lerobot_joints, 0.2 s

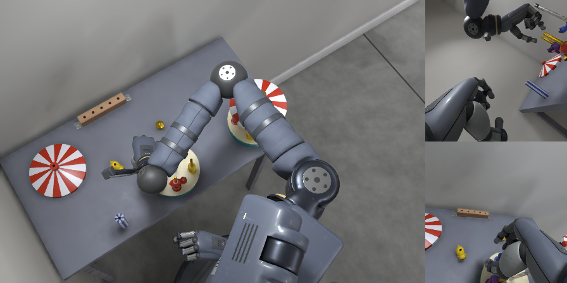R joints 89 20 -101 116 50 -108 146, 498 -66 969, 23 9 -97, 66 -75 8, 22, tips 15 21 124, 15 72 125, 7 43 74, -10 40 66, -21 40 59. L joints -21 -2 -75 112 -115 -105 57, 240 44 930, 51 61 -60, -63 -20 -75, 25, tips 16 -19 107, 17 -75 107, 6 -43 74, -10 -40 66, -21 -39 59. Torso joints 710. Base. Camera 104 154 2216, 19 -30 -94, -77 -63 4
{"right_j1.pos": 88.6, "right_j2.pos": 20.4, "right_j3.pos": -100.7, "right_j4.pos": 115.9, "right_j5.pos": 49.5, "right_j6.pos": -108.1, "right_j7.pos": 146.2, "right_grip.pos": 23, "right_thumb_x.pos": 15.4, "right_thumb_y.pos": 21.3, "right_thumb_z.pos": 124.1, "right_index_x.pos": 15.1, "right_index_y.pos": 72.5, "right_index_z.pos": 125.4, "right_middle_x.pos": 6.5, "right_middle_y.pos": 43.5, "right_middle_z.pos": 74.0, "right_ring_x.pos": -10.1, "right_ring_y.pos": 39.9, "right_ring_z.pos": 66.0, "right_little_x.pos": -21.2, "right_little_y.pos": 39.5, "right_little_z.pos": 59.0, "left_j1.pos": -21.3, "left_j2.pos": -1.6, "left_j3.pos": -74.9, "left_j4.pos": 112.2, "left_j5.pos": -114.8, "left_j6.pos": -104.9, "left_j7.pos": 56.8, "left_grip.pos": 26, "left_thumb_x.pos": 16.1, "left_thumb_y.pos": -18.8, "left_thumb_z.pos": 106.8, "left_index_x.pos": 16.6, "left_index_y.pos": -74.5, "left_index_z.pos": 107.4, "left_middle_x.pos": 6.2, "left_middle_y.pos": -43.4, "left_middle_z.pos": 74.1, "left_ring_x.pos": -9.7, "left_ring_y.pos": -40.3, "left_ring_z.pos": 65.7, "left_little_x.pos": -21.5, "left_little_y.pos": -39.3, "left_little_z.pos": 59.5, "t1.pos": 710.0, "forward.pos": 0.0, "left.pos": 0.0, "turn_left.pos": 0.0}

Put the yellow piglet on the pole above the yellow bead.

{"right_j1.pos": 90.8, "right_j2.pos": 13.9, "right_j3.pos": -105.3, "right_j4.pos": 109.8, "right_j5.pos": 53.1, "right_j6.pos": -110.1, "right_j7.pos": 155.9, "right_grip.pos": 23, "right_thumb_x.pos": 15.6, "right_thumb_y.pos": 21.6, "right_thumb_z.pos": 124.1, "right_index_x.pos": 15.1, "right_index_y.pos": 72.3, "right_index_z.pos": 125.4, "right_middle_x.pos": 6.5, "right_middle_y.pos": 43.4, "right_middle_z.pos": 74.1, "right_ring_x.pos": -10.2, "right_ring_y.pos": 40.2, "right_ring_z.pos": 66.3, "right_little_x.pos": -20.9, "right_little_y.pos": 39.6, "right_little_z.pos": 59.1, "left_j1.pos": -21.3, "left_j2.pos": -1.8, "left_j3.pos": -75.0, "left_j4.pos": 112.4, "left_j5.pos": -114.9, "left_j6.pos": -104.8, "left_j7.pos": 56.5, "left_grip.pos": 26, "left_thumb_x.pos": 16.1, "left_thumb_y.pos": -19.6, "left_thumb_z.pos": 106.8, "left_index_x.pos": 16.6, "left_index_y.pos": -74.4, "left_index_z.pos": 107.3, "left_middle_x.pos": 6.2, "left_middle_y.pos": -43.6, "left_middle_z.pos": 73.6, "left_ring_x.pos": -9.7, "left_ring_y.pos": -40.5, "left_ring_z.pos": 65.7, "left_little_x.pos": -21.3, "left_little_y.pos": -39.3, "left_little_z.pos": 59.5, "t1.pos": 708.7, "forward.pos": 0.1, "left.pos": 0.0, "turn_left.pos": 0.0}
